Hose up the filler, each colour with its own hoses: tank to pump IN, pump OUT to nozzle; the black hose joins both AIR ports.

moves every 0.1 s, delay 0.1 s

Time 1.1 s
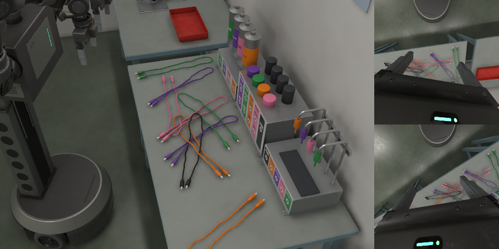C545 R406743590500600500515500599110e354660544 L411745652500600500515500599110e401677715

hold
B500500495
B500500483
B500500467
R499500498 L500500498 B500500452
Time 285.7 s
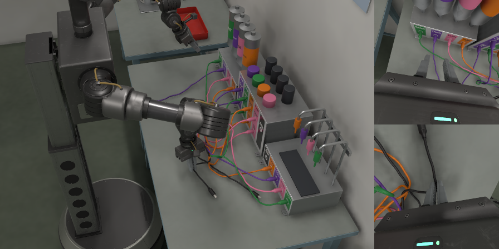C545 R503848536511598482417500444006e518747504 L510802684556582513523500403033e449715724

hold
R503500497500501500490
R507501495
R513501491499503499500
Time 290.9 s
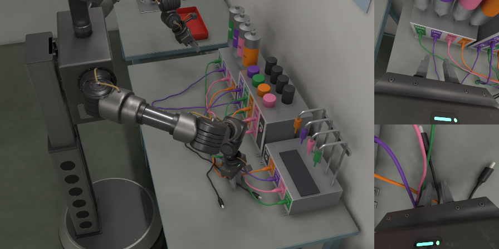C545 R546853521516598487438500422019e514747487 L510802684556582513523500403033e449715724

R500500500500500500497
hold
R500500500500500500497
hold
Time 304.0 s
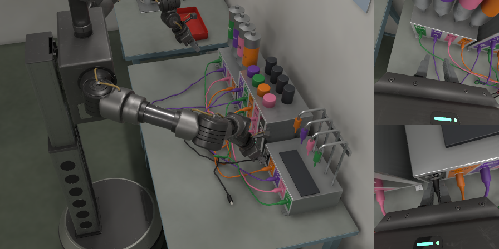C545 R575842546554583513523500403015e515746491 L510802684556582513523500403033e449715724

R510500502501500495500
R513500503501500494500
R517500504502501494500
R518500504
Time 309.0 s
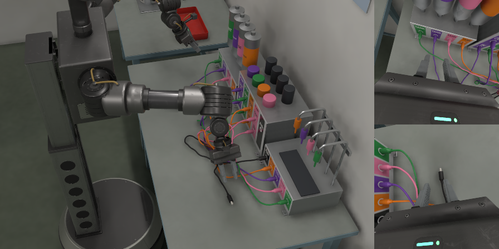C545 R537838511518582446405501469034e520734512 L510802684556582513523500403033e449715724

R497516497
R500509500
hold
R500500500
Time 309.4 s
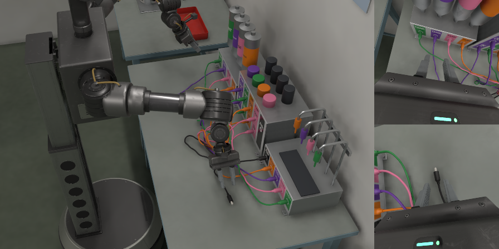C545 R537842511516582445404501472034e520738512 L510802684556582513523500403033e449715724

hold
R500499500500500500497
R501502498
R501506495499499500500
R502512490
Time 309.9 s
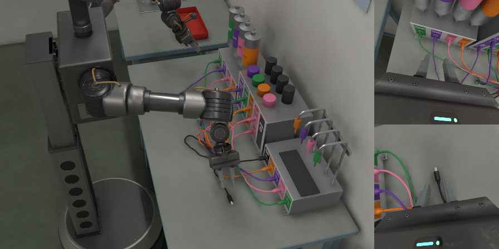C545 R537842511516582445404501472031e520738512 L510802684556582513523500403033e449715724

R503518486500499501500
R503520485
R503518486
R502513491
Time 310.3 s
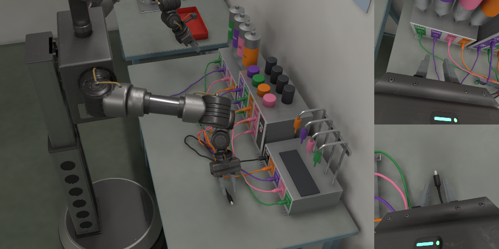C545 R538850505516582445404499471031e520744509 L510802684556582513523500403033e449715724

R501508495
R501504498
R500502499
hold
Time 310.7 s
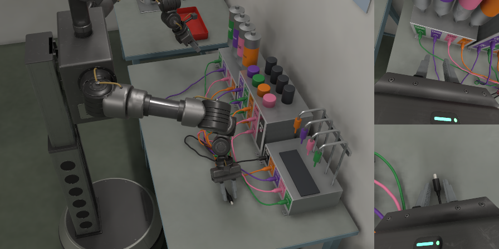C545 R539853503516582445404499471031e519746508 L510802684556582513523500403033e449715724

R500500499500500500469
hold
hold
hold
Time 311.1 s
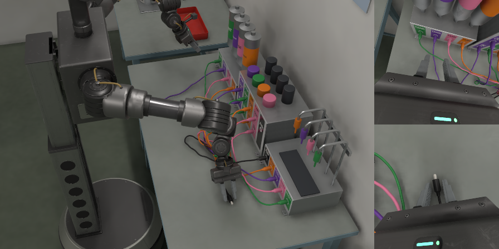C545 R539853503516582445404499471021e519746508 L510802684556582513523500403033e449715724

hold
hold
R500492500500500499500
R500482501500499499500
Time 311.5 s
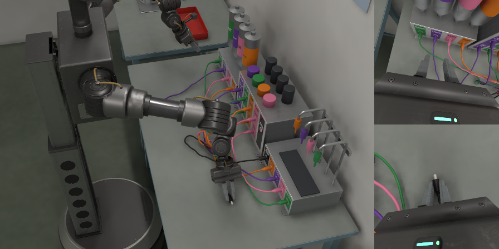C545 R539853503516582445404500471015e519746508 L510802684556582513523500403033e449715724

R499466505500496500500
R499455511500491500500
R499456522500482500500
R498464531499474500500
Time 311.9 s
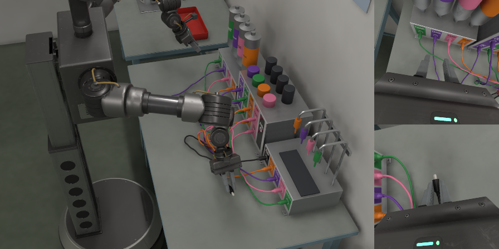C545 R539839506522582447407501463015e519737506 L510802684556582513523500403033e449715724

R498471536499470500500
R500474538500469500500
R502476539500469500500
R503479540500469500500
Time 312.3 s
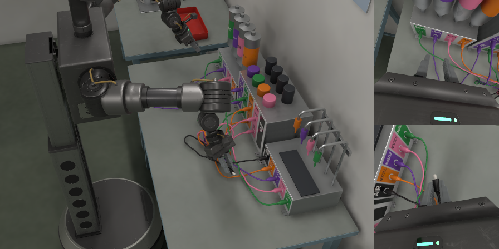C545 R538827520541582460430500429015e519726509 L510802684556582513523500403033e449715724

R506482543500469501500
R509485545500469501500e498486502
R513488547500469500500e498490498
R515491548501469500500
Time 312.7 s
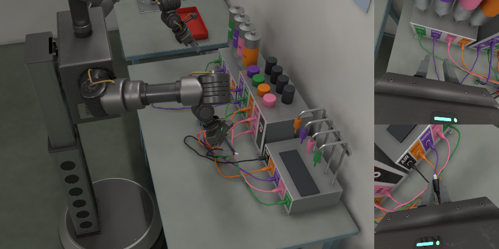C545 R542819540555582483472499404015e519719512 L510802684556582513523500403033e449715724

R517493550501469500500e499508481
R520495550501469500500e500515480
R525501545500473501500
R531507539501479501500
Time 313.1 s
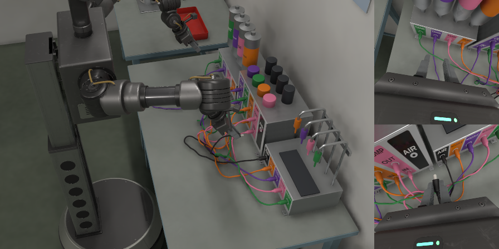C545 R548817557557582504508499400015e518721507 L510802684556582513523500403033e449715724

R532512526501488500500
R530515514501495500500
R522513506
R513509502
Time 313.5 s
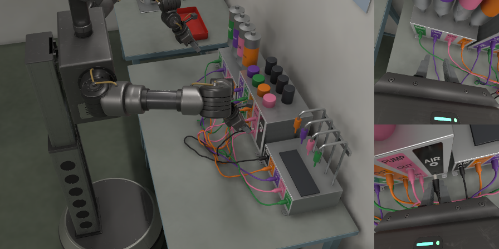C545 R561822567555582513523499403015e519728506 L510802684556582513523500403033e449715724

hold
R501501500
hold
hold
hold
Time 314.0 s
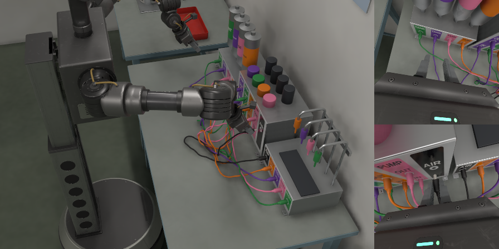C545 R563824567555582513523500403015e519730507 L510802684556582513523500403033e449715724

hold
R500500500
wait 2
R504500500
R507500501
R509500501
R508500502
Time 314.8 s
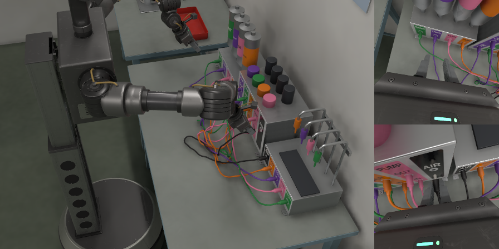C545 R565824567555582513523500403015e520730507 L510802684556582513523500403033e449715724

R508500502
R509499503
R510499502
R510499502
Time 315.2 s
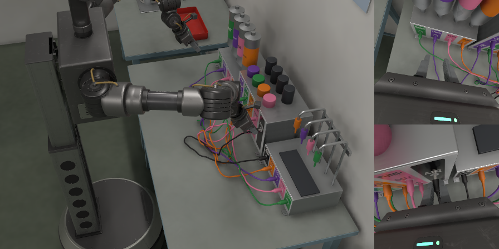C545 R567824568555582513523500403015e520731508 L510802684556582513523500403033e449715724

R509500501
hold
hold
R510500501501500497500e501499503
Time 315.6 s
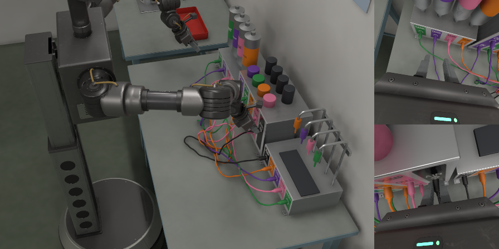C545 R569824568554583513524500403015e520731509 L510802684556582513523500403033e449715724

R514500502
R516500502501501496500
R518500503501501496500
hold
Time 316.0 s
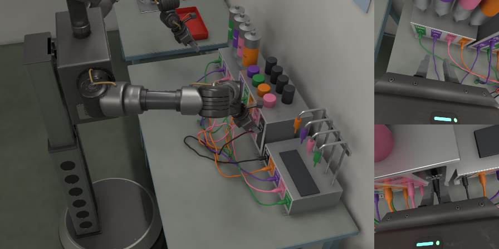C545 R570824569556582513524500403015e520731510 L509802684556582513523500403033e449715724

R514500502501501496500
R510500501501501497500
R506500500500501498500
R502500500500500500500
R499500500
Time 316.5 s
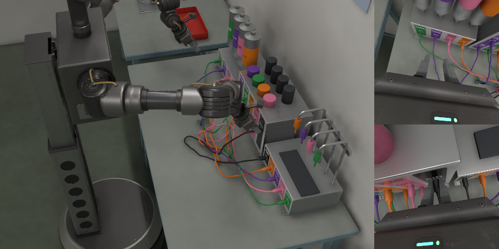C545 R570824569556582513523499403015e520731510 L510802684556582513523500403033e449715724

R498500500
hold
R498500500500500501500
hold
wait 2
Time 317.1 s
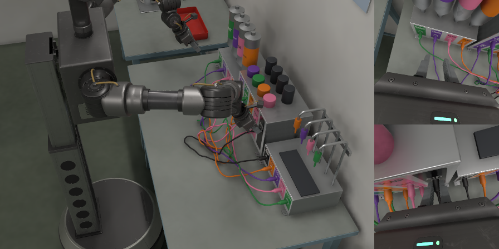C545 R570824569556582513523500403015e520731509 L510802684556582513523500403033e449715724

R498500500500500500515
hold
hold
hold
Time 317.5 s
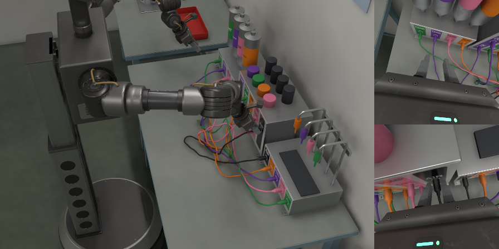C545 R570824569556582513523499403030e520731509 L510802684556582513523500403033e449715724

hold
hold
R498497499
R495491498
R484484496
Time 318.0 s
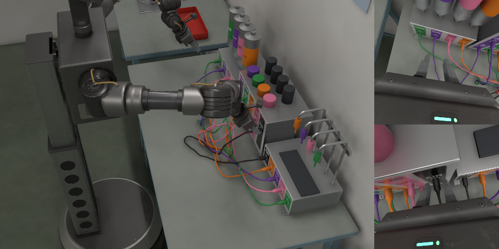C545 R569823568556582513523500403030e520730509 L510802684556582513523500403033e449715724

R468479492
R452480489500500501504e496480488
R440486486e496481491
R435492485500501500500e498485500
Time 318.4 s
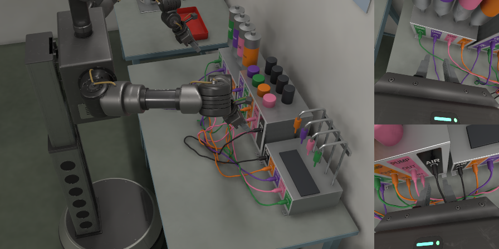C545 R555815565556582513523500403032e518724505 L510802684556582513523500403033e449715724

R434495485e500487513
R439495487e501486524
R447496488e501485534
R459497490
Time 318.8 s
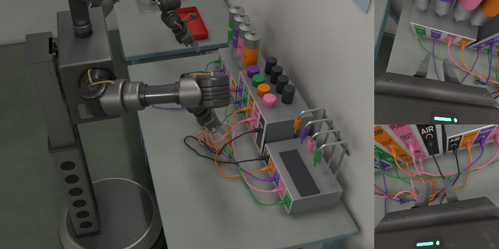C545 R530813560556582514523500403034e518718508 L510802684556582513523500403033e449715724

R473498493
R484499496
hold
hold
